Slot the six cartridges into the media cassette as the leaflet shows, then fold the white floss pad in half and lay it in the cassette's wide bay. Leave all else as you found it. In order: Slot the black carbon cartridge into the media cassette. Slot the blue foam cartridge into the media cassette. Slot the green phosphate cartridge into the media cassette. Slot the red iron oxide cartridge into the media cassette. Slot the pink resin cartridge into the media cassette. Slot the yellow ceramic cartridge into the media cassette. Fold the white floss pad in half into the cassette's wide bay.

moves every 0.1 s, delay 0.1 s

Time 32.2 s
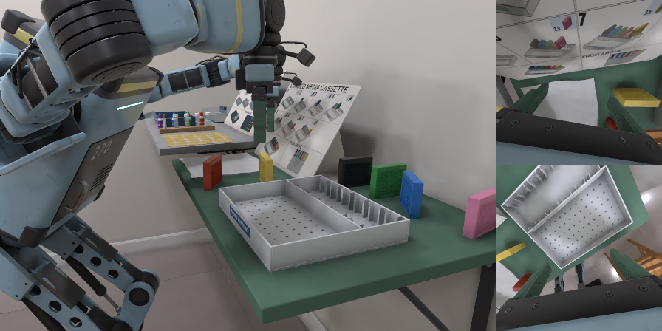C515 R508528411500600499495499400110e459486353 L520541521500600500495500400110e473498580

hold
R500498500 L500498500
R500493500e503504500 L500493500e501502499
R500487500e505504500 L500487500e502501499
R500482500500500499500e504499501 L500482500e501494499
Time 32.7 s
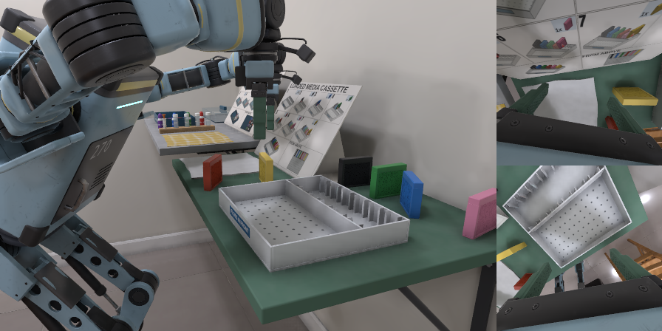C515 R508525411500600499495499400110e460486353 L520539521500600500495500400110e473499580

R500477500e503495502 L500477500500500499500e501490497
R499476500e503492503 L500476500e501489497
R500477500e501487503 L500476500e500485497
R500483500e500488502 L500482500e499486498
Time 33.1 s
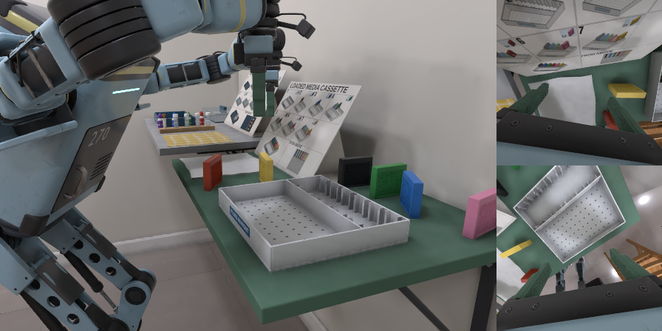C515 R508515411501600499495500400110e461484354 L520528521501600500495500400110e474495579

R500484500e500489502 L500485500e499487498
R500482500e500488502 L500483500e499486498
R500481500e499486502 L500481500e498485498
R500480500500500499500e498484502 L500480500e498483497
